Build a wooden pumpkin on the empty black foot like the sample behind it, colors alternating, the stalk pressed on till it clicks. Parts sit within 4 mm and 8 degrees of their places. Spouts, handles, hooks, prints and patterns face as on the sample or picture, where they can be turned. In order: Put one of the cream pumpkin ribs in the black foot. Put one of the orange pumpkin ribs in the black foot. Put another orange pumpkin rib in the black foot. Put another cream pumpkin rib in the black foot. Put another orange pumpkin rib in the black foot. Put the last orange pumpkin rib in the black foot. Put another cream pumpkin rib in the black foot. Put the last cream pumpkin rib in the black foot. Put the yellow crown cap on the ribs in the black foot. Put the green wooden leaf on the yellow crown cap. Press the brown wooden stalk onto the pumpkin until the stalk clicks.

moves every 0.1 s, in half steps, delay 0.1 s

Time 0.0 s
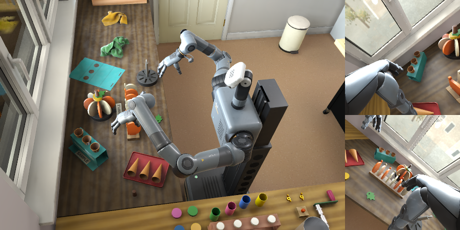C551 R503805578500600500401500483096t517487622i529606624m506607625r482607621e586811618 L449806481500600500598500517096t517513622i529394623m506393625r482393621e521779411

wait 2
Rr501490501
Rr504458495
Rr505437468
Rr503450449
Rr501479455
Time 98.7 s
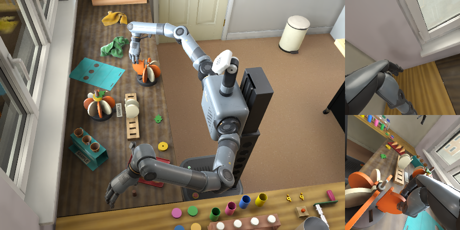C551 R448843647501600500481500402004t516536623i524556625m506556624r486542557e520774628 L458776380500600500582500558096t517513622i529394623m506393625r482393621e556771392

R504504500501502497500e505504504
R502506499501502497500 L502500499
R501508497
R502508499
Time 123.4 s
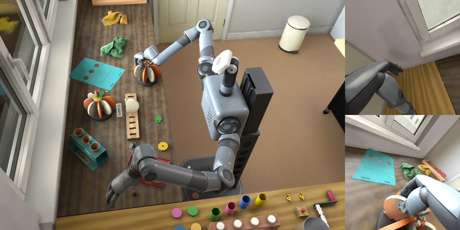C551 R451846636493600501438495578004t517537623i525558624m506556624r486542557e554766636 L458776380500600500582500558096t517513622i529394623m506393625r482393621e556771392

R500504500
R500506500
hold
R500506500
R500508500
hold
R500506500
hold
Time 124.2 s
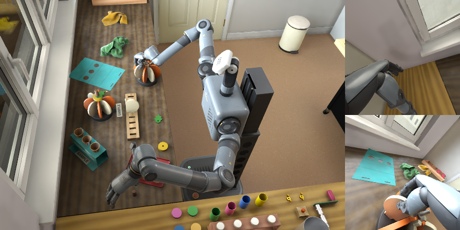C551 R451846635493600501438495578004t517537623i525558624m506556624r486542557e553766636 L459776379500600500582500558096t517513622i529394623m506393625r482393621e556771392

hold
R502504499
R503502501
R501504502
hold
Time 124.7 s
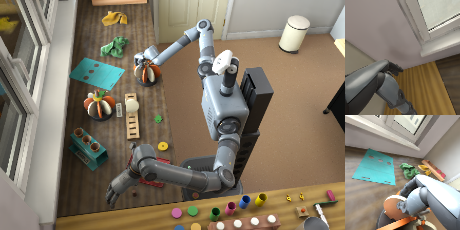C551 R451846636493600501438495578004t517537623i525558624m506556624r486542557e554766636 L459776379500600500582500558096t517513622i529394623m506393625r482393621e556771392

R500506500
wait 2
R502504499
R503504498
R502502496
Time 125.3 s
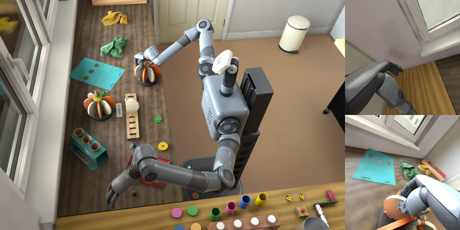C551 R452846635493600501438495578004t517537623i525558624m506556624r486542557e554766636 L459776380500600500582500558096t517513622i529394623m506393625r482393621e556771392

R502500496
R502502496
R501500497
R499498498
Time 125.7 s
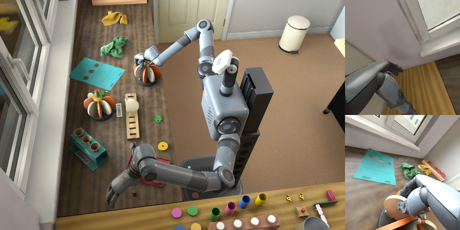C551 R452845635493600501438495578004t517537623i525558624m506556624r486542557e554766636 L459776380500600500582500558096t517513622i529394623m506393625r482393621e556771392

R499500498
R500502500
R500504500
R500506500
hold
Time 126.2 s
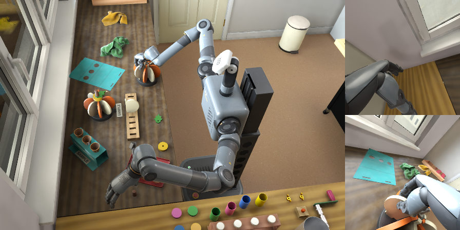C551 R452846634493600501438495578004t517537623i525558624m506556624r486542557e554766636 L459776380500600500582500558096t517513622i529394623m506393625r482393621e556771392

R500504500
R499502498
hold
R499500498
R498498497
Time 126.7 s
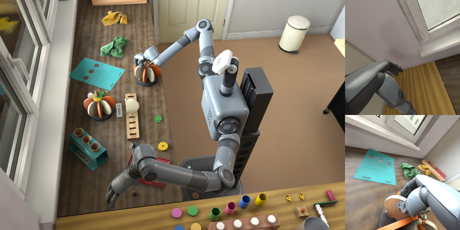C551 R452845634493600501438495578004t517537623i525558624m506556624r486542557e554766636 L459776380500600500582500558096t517513622i529394623m506393625r482393621e556771392

hold
R497502499
R497504499
R500506500
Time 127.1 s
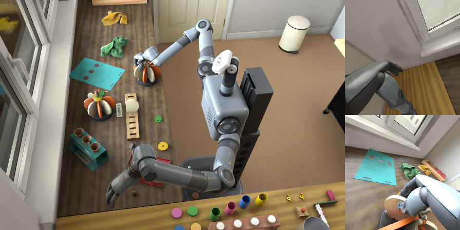C551 R451845634493600501438495578004t517537623i525558624m506556624r486542557e553766636 L459776380500600500582500558096t517513622i529394623m506393625r482393621e556771392

R502506499
R503504501
R500502500
R498502501
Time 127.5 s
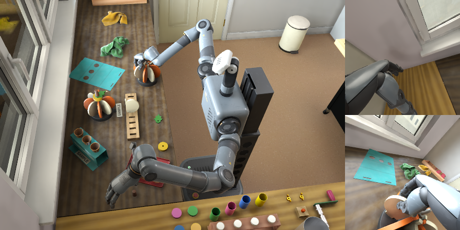C551 R451845634493600501438495578004t517537623i525558624m506556624r486542557e553766636 L459776380500600500582500558096t517513622i529394623m506393625r482393621e556771392

R498500501
R496498500
R497500499
R497498499
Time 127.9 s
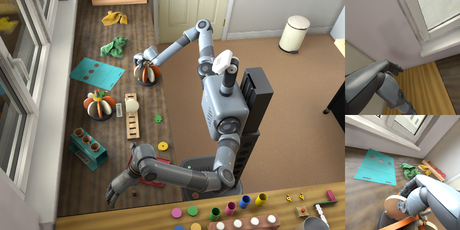C551 R450845634493600501438495578004t517537623i525558624m506556624r486542557e553766636 L458776380500600500582500558096t517513622i529394623m506393625r482393621e556771392

R498496501
R499500503
R499504503
R500504500
